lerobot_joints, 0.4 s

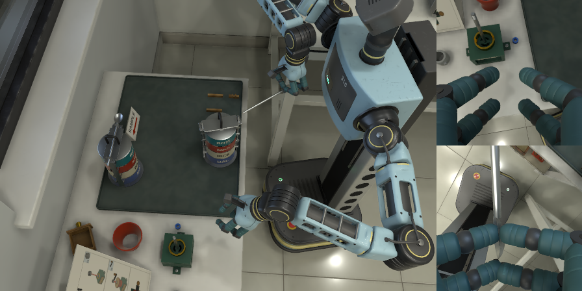R joints 110 35 -82 139 -65 91 -9, 244 -73 234, 1 -1 -100, 40 -91 1, 0, tips 19 -14 107, 19 0 107, -19 -4 103, -19 -13 107. L joints 54 84 -41 116 -92 69 -82, 509 337 237, 53 -21 -82, -38 -93 0, 18, tips 18 17 131, 19 -17 131, -19 -17 131, -19 17 131. Torso joints 717. Base. Camera 590 697 1260, -8 -50 -87, -99 15 0
{"right_j1.pos": 110.1, "right_j2.pos": 35.4, "right_j3.pos": -81.8, "right_j4.pos": 139.3, "right_j5.pos": -64.9, "right_j6.pos": 90.9, "right_j7.pos": -8.7, "right_grip.pos": 0, "right_thumb_x.pos": 18.5, "right_thumb_y.pos": -14.0, "right_thumb_z.pos": 106.9, "right_index_x.pos": 18.6, "right_index_y.pos": -0.2, "right_index_z.pos": 107.2, "right_middle_x.pos": -18.6, "right_middle_y.pos": -3.7, "right_middle_z.pos": 103.5, "right_ring_x.pos": -18.6, "right_ring_y.pos": -12.8, "right_ring_z.pos": 107.2, "left_j1.pos": 54.5, "left_j2.pos": 84.2, "left_j3.pos": -41.2, "left_j4.pos": 115.5, "left_j5.pos": -92.4, "left_j6.pos": 69.1, "left_j7.pos": -81.7, "left_grip.pos": 16, "left_thumb_x.pos": 18.0, "left_thumb_y.pos": 16.8, "left_thumb_z.pos": 130.9, "left_index_x.pos": 18.6, "left_index_y.pos": -17.1, "left_index_z.pos": 130.7, "left_middle_x.pos": -18.6, "left_middle_y.pos": -17.1, "left_middle_z.pos": 130.7, "left_ring_x.pos": -18.6, "left_ring_y.pos": 17.4, "left_ring_z.pos": 130.8, "t1.pos": 717.4, "forward.pos": 0.0, "left.pos": 0.0, "turn_left.pos": 0.0}

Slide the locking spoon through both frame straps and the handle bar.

{"right_j1.pos": 114.0, "right_j2.pos": 17.2, "right_j3.pos": -86.0, "right_j4.pos": 135.8, "right_j5.pos": -66.0, "right_j6.pos": 81.7, "right_j7.pos": 22.8, "right_grip.pos": 0, "right_thumb_x.pos": 18.5, "right_thumb_y.pos": -3.0, "right_thumb_z.pos": 99.8, "right_index_x.pos": 18.6, "right_index_y.pos": -17.1, "right_index_z.pos": 84.2, "right_middle_x.pos": -18.6, "right_middle_y.pos": -15.7, "right_middle_z.pos": 92.5, "right_ring_x.pos": -18.6, "right_ring_y.pos": 4.2, "right_ring_z.pos": 91.9, "left_j1.pos": 54.4, "left_j2.pos": 84.2, "left_j3.pos": -41.2, "left_j4.pos": 115.6, "left_j5.pos": -92.4, "left_j6.pos": 69.0, "left_j7.pos": -81.7, "left_grip.pos": 16, "left_thumb_x.pos": 18.0, "left_thumb_y.pos": 16.8, "left_thumb_z.pos": 130.9, "left_index_x.pos": 18.6, "left_index_y.pos": -18.0, "left_index_z.pos": 130.3, "left_middle_x.pos": -18.6, "left_middle_y.pos": -17.3, "left_middle_z.pos": 130.3, "left_ring_x.pos": -18.6, "left_ring_y.pos": 17.7, "left_ring_z.pos": 130.7, "t1.pos": 717.5, "forward.pos": 0.1, "left.pos": 0.0, "turn_left.pos": 0.0}
